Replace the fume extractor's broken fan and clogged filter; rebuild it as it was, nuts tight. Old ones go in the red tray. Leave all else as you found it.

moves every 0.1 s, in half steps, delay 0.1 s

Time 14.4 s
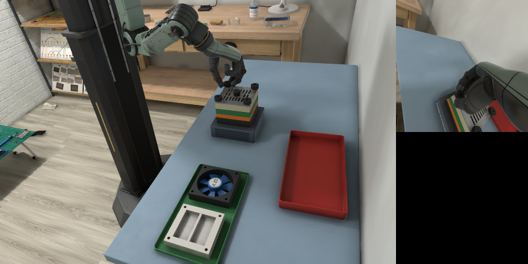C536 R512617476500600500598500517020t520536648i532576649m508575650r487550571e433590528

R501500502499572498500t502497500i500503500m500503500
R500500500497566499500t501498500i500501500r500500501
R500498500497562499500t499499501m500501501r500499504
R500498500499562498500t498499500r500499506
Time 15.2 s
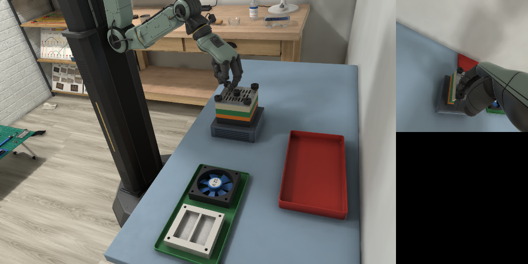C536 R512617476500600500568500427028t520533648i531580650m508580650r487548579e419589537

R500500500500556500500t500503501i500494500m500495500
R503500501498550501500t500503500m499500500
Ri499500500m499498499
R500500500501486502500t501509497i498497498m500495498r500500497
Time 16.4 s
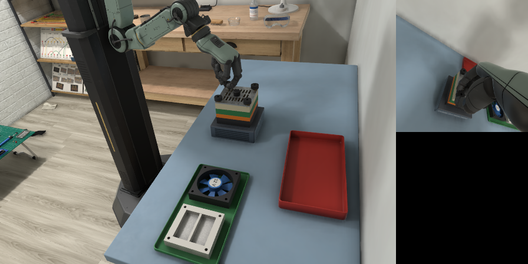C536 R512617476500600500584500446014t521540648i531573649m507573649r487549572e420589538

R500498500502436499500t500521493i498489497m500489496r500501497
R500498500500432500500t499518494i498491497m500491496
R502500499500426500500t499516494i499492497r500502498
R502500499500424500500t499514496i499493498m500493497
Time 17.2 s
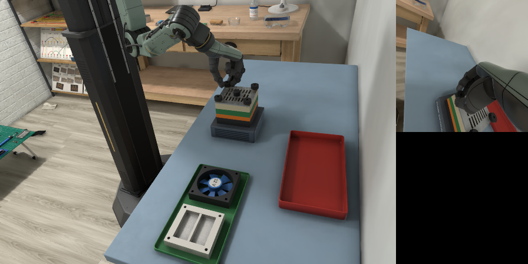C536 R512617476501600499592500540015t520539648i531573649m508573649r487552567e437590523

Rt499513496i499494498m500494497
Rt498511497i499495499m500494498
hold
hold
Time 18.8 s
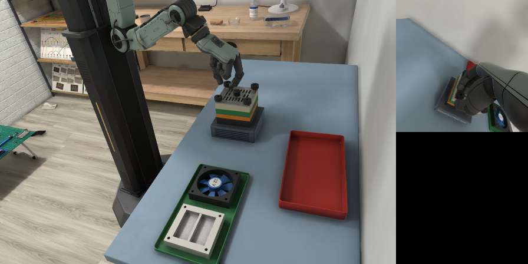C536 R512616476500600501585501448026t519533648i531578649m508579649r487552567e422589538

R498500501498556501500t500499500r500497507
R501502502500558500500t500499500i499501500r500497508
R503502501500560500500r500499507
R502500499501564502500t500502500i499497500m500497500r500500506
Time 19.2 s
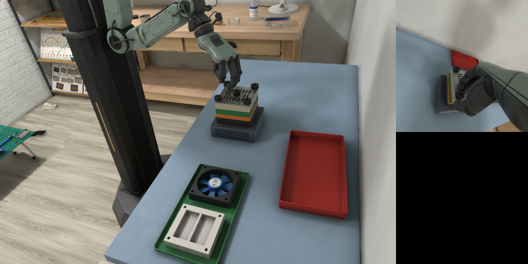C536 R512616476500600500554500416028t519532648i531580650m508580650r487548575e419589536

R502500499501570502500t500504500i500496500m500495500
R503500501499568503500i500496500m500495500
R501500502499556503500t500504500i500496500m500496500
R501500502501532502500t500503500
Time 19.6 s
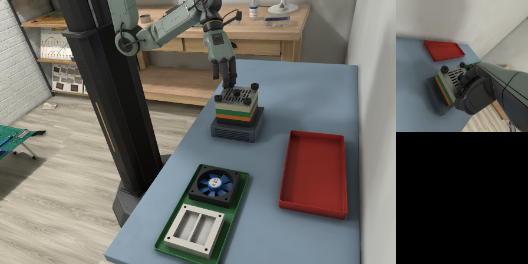C536 R512616476500600500507500400020t520536648i531576650m508575650r487549580e427590530

R500500500501496502500t500501500i500499500
R498500501501462502500t502515495i499492497m500492496r500500498
R498502501500440500500t503525491i498487495m499487494r500500496
R498500501500430500500t502525491
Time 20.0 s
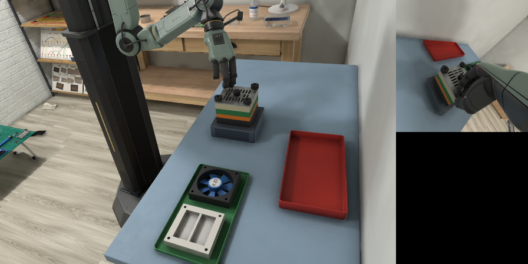C536 R512616476499600500517500402015t520539648i531574650m508573649r487549579e428590530

R498500501500432500500i498488496r500500496
R500500500501436497500t501523492r500500497
R500498500501438497500t501522492r500500497
R500498500499440498500t500521493m500490496r500501497
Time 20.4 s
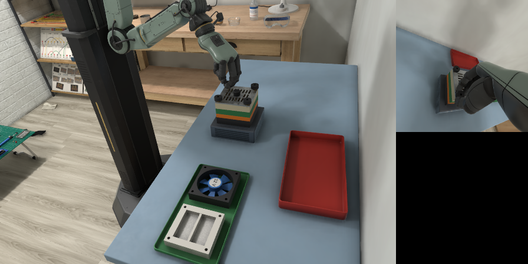C536 R512616476499600500563501422014t521540648i531574649m507572649r487549574e419589535

R500500500499442498500t500519494i498489497r500501497
R500500500500442500500t500518494i498490497m501491497r500501497
R500500500500442500500t500517495i499491498m501492497r500501497
R500500500502440499500t500515495i499492497
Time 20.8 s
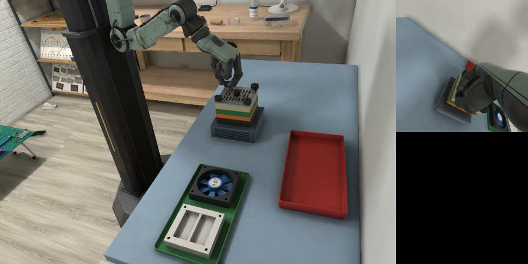C536 R512616476500600499590500457015t520539648i530574650m508573649r487550570e421589538

R500500500502436499500t500514496i499493498m500493497r500501498
R500500500501430502500t500512496i499494498m500494497
R500500500501424502500
R500500500500428500500t500506499i499497499m500497499
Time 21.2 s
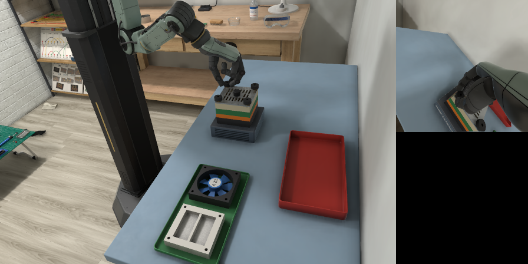C536 R512616476500600499600500507015t519539648i531573650m508573649r487551567e429590532

R500500500500440500500t501500500i499500500m500499500r500500501
R500500500501476502500i500501500m500501500
R500500500501518502500t500500499
R499500503500552500500t499500500i500501500m500501500
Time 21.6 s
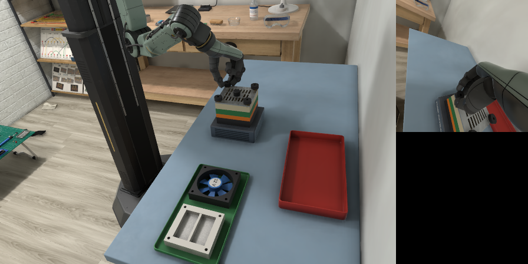C536 R512616476500600499593500537018t520537648i531575650m508574650r487551568e437590523

R499500503500572500500t500499500i500502500m500502500
R498500501500576500500t501496500i500505500m500505500
R500500500499572498500t501496500i500504500
R500500500497568499500t500498500i500502500m500503500
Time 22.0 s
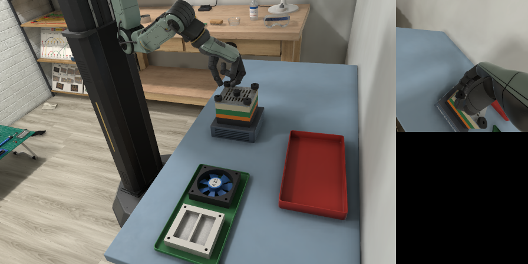C536 R511616476499600501599501486025t520534648i531578650m508578650r487551568e429590533

R500498500497562499500r500498504
R502498499497560499500t500499500r500499506
R501498502499558498500i500501500r500499507
R501498502499558498500r500499506
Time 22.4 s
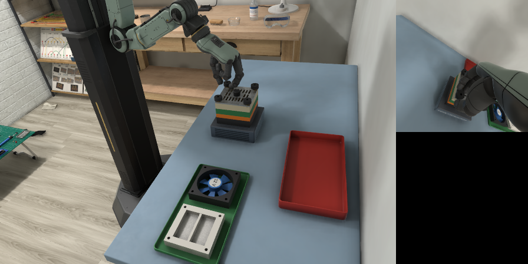C536 R512616476499600500582501443028t520533648i531579650m508580650r487550573e421589538

R500500500498558501500r500499505
R502500499498560501500
R502500499500562500500i500499500m500499500r500500502
R503500501500566500500t500503500i500496500m500495500
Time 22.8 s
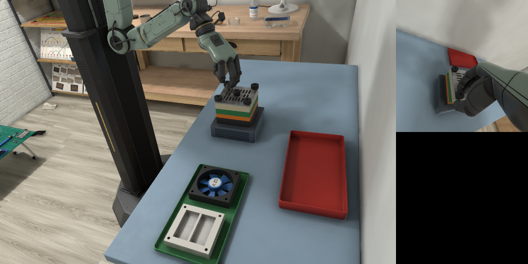C536 R512616476500600500548500412029t519532648i531580650m508580650r487549579e419589535

R503500501498570501500i500496500
R503500501499562503500i500495500m500495500
R502500499501546502500t500503501i500496500m500497500
R500500500501510502500m500499500
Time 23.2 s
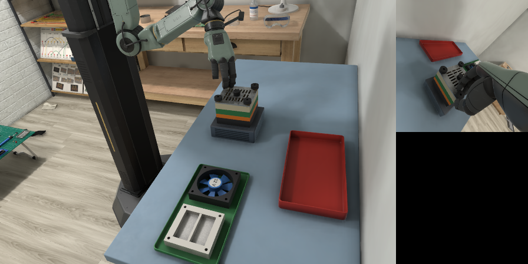C536 R512616476500600499502499400021t520535648i531575650m508575650r487549580e428590530

R498500501501474502500t500504500i499501500
R498500501501448502500t501510497i499495498m500494498r500500499
R498500501500432500500t501520493i498488496m499489495r500500496
R498500501502430499500t502523492i498485496m499488495
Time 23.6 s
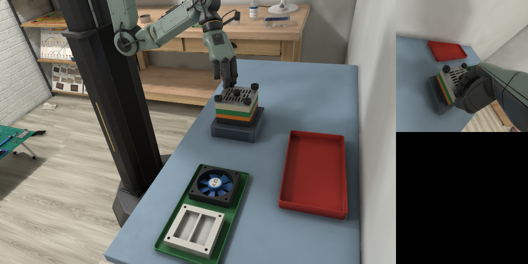C536 R512616476499600500525500403017t520538648i531575650m508574650r487549579e426590531

R500498500501434497500t501520493i498487496m499490496r500500496
R500498500499438498500i498487496r500500497
R498498501499440498500t500518494i498488496m500492497r500500497
R498498501499440498500t500515495i498490497m500493497r500500497
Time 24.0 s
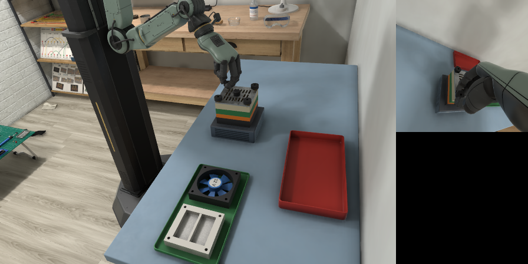C536 R512616476499600500568501427015t521539648i531574650m507572649r487549574e419589536

R500498500500442500500t499513496r500501497
R500498500502442499500i498491497m500494497r500501497
R500498500502440499500t499512496m500494498r500501497
R500498500500438500500
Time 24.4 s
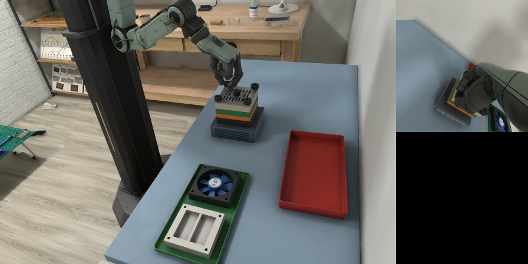C536 R512616476500600500593500464015t520539648i531574650m507573649r487550570e422589538

R500498500500434500500r500501498
R500500500500426500500
R499498498501424502500t500509498i499495499m500497499
R499498498501436502500t500502500i500499500m500499500r500500501
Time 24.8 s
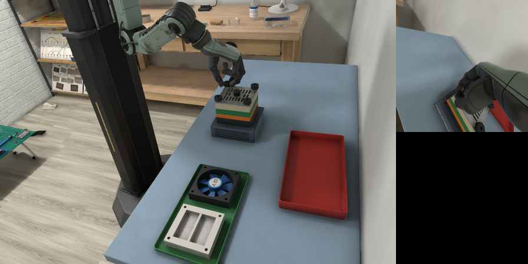C536 R512616476500600499599500516016t520538648i531573650m507572649r487551568e431590531

R500498500503458501500t500499500i500501500m500501500r500499501
R498500501503500501500
R498500501501540502500i500501500m500501500
R499500503498566501500t500499500m500501500
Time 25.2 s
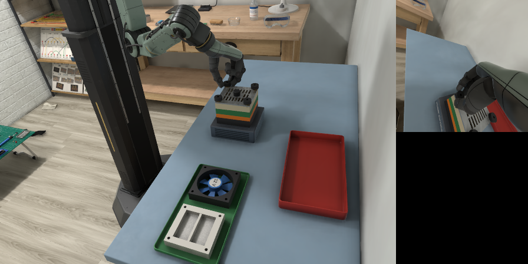C536 R512616476500600500595500532019t520536648i531575650m507574650r487550569e436590524

R499500503498576501500t500497500i500504500m500504500
R498500501499574498500t500496499m500504499
R500500500499570498500t500498500m500503499
R500500500497564499500m500502500r500500502
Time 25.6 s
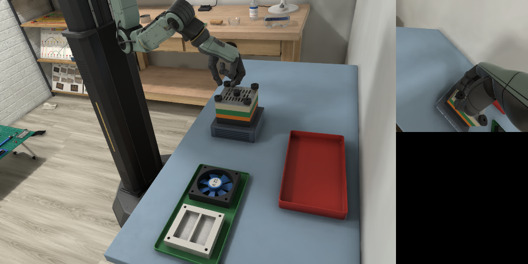C536 R511616476500600501598501479026t520533648i531579650m507578649r487550569e427590535

R500500500497560499500i500501500r500499506
R500498500497560499500r500499507
R500498500497558499500t500499500m501501500r500499507
R501500502500558500500r500500505
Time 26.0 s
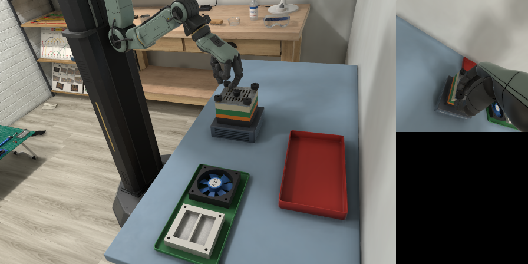C536 R512616476500600500578500437028t520533648i531580650m507580650r487549575e420589538

R503500501500560500500r500500503
R502500499498560501500
R500500500498564501500
R503500501500570500500
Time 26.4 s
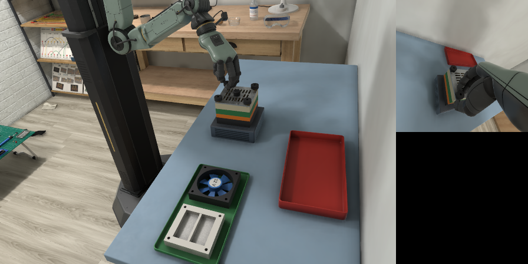C536 R511616476500600500542500409029t519532648i531580650m508581650r487549579e420589534

R503500501500566500500t500503500i500496500m500497500r500500501
R502500499501554502500t500504500i500494500m500495500
R500500500501536502500t500504500i500494500
R500500500501516502500t500503500m500495500
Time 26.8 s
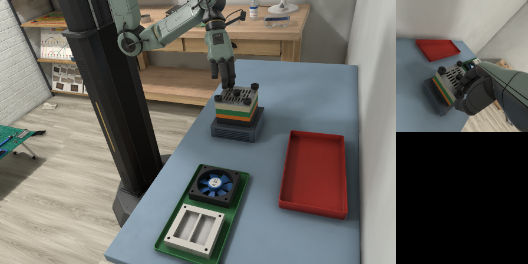C536 R512616476501600500498500400022t520535648i531575650m508577650r487549580e430590529

R500500500t500503500
Rt500501501m500499500
Rt501509498i499493498m500495498r500500498
Rt502520493i498488496m499490495r500500496
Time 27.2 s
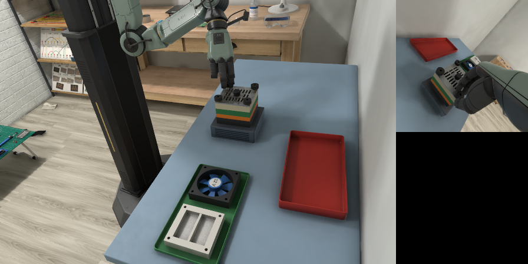C536 R512616476500600500494500400019t520536649i531574650m508575650r487549580e432590529

Rt502520493
R500502500t501515495i498491497m499492497r500500496
Rt501514495m500493497r500500497
Rt501513496r500500497
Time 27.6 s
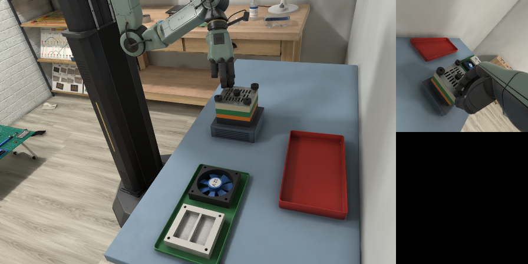C536 R512616476500600500494500400015t520538648i531573650m507574649r487549575e432590529

Rt500508497i499494498m500496498r500500497
Rt500509497r500501497
R499502503500496500500t500511497r500501497
R499500503500482500500t501514496i498493498m500494498r500501497
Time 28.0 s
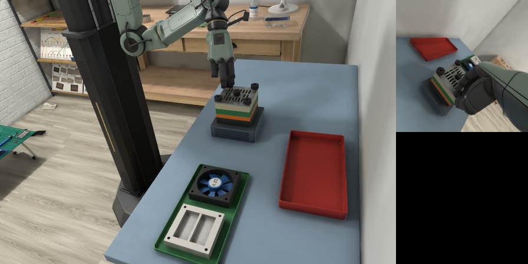C536 R512616476500600500494500400016t520538648i531572650m508574649r487549571e432590529

R498500501500464500500t501516495i498491497m500493497
R498500501500444500500t502518495i498489497m500491497r500501498
R498500501500430500500t502520493i498488496m500490496r500502499
R498500501500430500500t502521493
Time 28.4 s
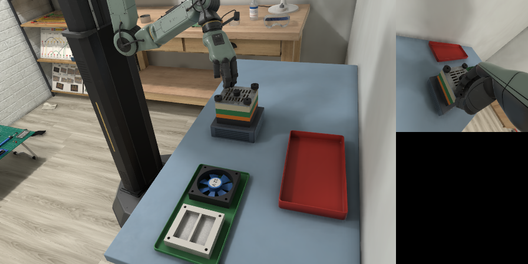C536 R512616476499600500526500404015t519539648i531573650m508574649r487551568e426590531

R498502501500436500500t502519494
R498500501499438498500t502518494i498489496m499491496
R498500501501440497500t502517495i498490497m499491497
R498500501502442499500t502516495m500492497
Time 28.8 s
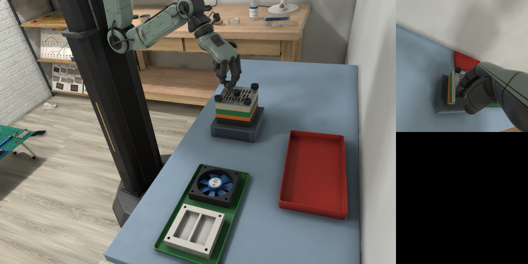C536 R512616476499600500569500427015t519539648i531572650m508574649r487552568e419589536

R498500501500442500500i498491497
R500502500500440500500t502515496
R500502500500438500500t502514496
R498500501500438500500
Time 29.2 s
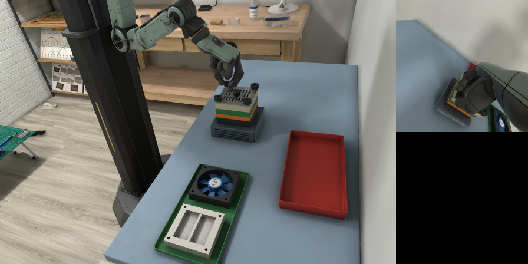C536 R512616476500600500594500465015t519538648i531572650m508574649r487552568e422589538

R498502501502434499500i499492498m500493498
R499502498503426501500
R499500498501426502500t501509498i499495499m500496499
R500502500501436502500t500501500i499499500m500499500
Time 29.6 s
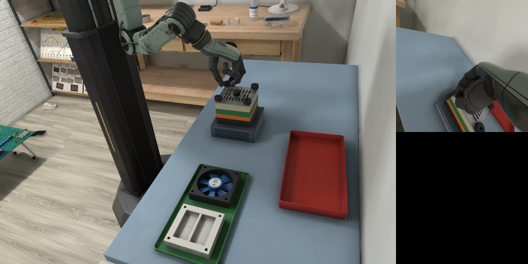C536 R512616476500600499599500517016t519538648i531572650m508574650r487552568e431590531

R500502500501462502500t500499500i499500500m500500499
R498502501501504502500i500501500m500501500
R498502501501544502500m500501500
R498500501500568500500t500499500i500501500m500501500
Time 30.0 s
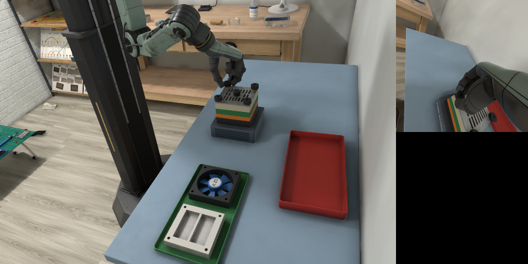C536 R512616476500600500595500531019t519536648i531573650m508576650r487552568e436590524

R498500501500578500500t500496500i500504500m500504500
R500500500497574499500i500505499m500504499
R502500499497570499500t500499500
R502498499499566498500i500503500m500501500r500499502
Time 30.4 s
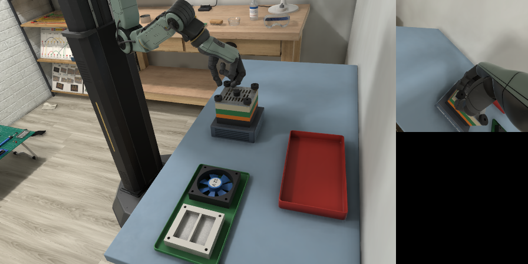C536 R511617477499600500598501478026t518533648i531578650m508580649r487552568e427590535

R502498499499562498500t501500500r500498506
R500498500497560499500t501499500r500499506
R500498500497558499500r500499507
R500498500497558499500r500499506
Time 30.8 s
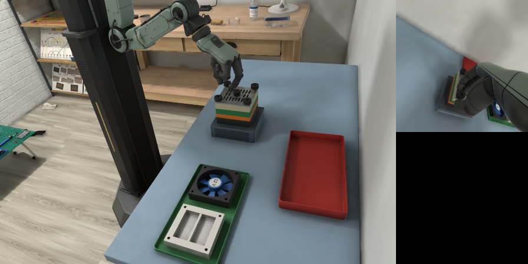C536 R511617477499600501577501436028t519533648i531580650m508580649r487550574e420589538

R502498499497560499500r500498505
R502498499498562501500t500499501i500499500m500501501
R503500501500566500500t500502501i500496500m500497501
R504500500500570500500t500504500i500495500m500495500
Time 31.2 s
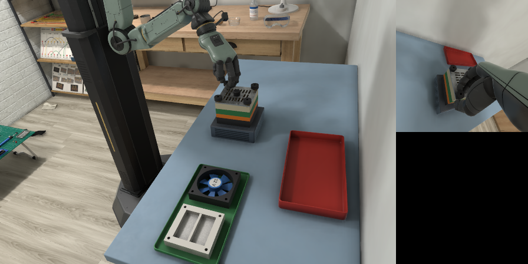C536 R511616477500600500540500408029t519532649i531579650m508581650r487548580e420589534

R502500499501564502500t500506500i500495500m500494500
R502498499499552503500t500505499i499498499m500498499
R500500500499522503500t501515495i498493497m499494497r500501497
R498500501501484502500t503523492i498489496m499491495r500500496
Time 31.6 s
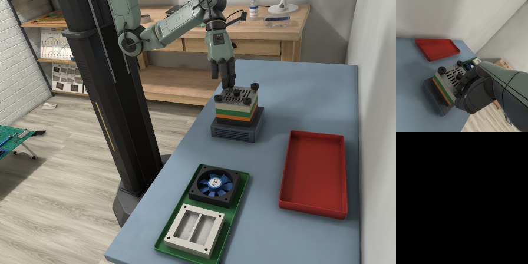C536 R512616476500600500498500400019t519537649i531575650m508575650r487548580e430590529

R497498499500454500500t503518494i499491497m500492497
R497498499500436500500t503518494i499490497m500493497r500500497
R499498498500430500500t502522492i498488496m500492497r500500497
R500498500501432497500t501524491i497487496m500491496r500500497
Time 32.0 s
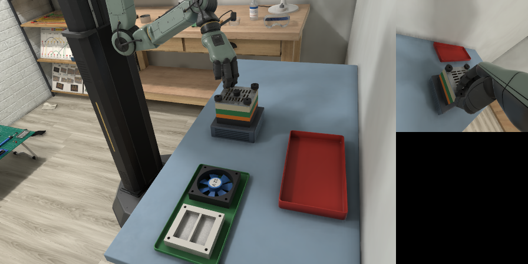C536 R512617477499600500534501406015t521540648i531575649m508573648r487548575e424590532

R500498500501436497500t501525491i497486496m500491496r500501497
R500498500499438498500i498485496m500489496r500501497
R500498500499442498500m499490496r500501497
R500498500499442498500t500522492i498487496m499491497r500501497
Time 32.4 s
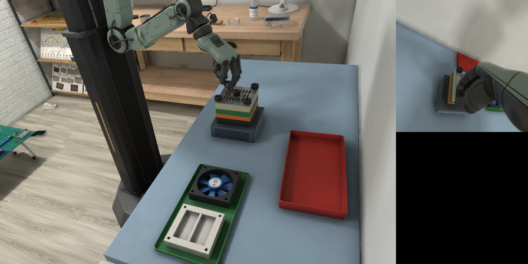C536 R511617476499600500574500433014t521540648i531574650m508573649r487549571e419589537

R500498500500442500500t500519493i498489496m500492497
R502498499500442500500t500516495i498491497m500494498r500501498
R502498499500438500500t500515495i498492497r499502499
R500498500500434500500t500514496m500495498
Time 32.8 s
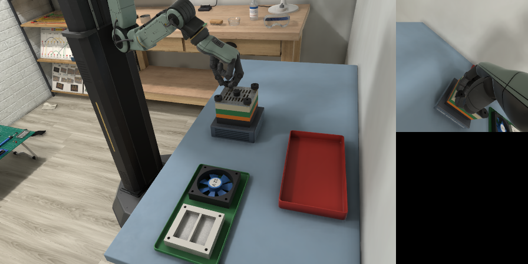C536 R511616476500600499596500471015t520539648i531573650m507573649r487551568e423589538

R500498500503430501500t499513496i499493498
R502498499503424501500t499511497i499494498m501496498
R502498499501430502500t500504499i500498500m500498500
R500498500501448502500t501500500i500501500m499500500
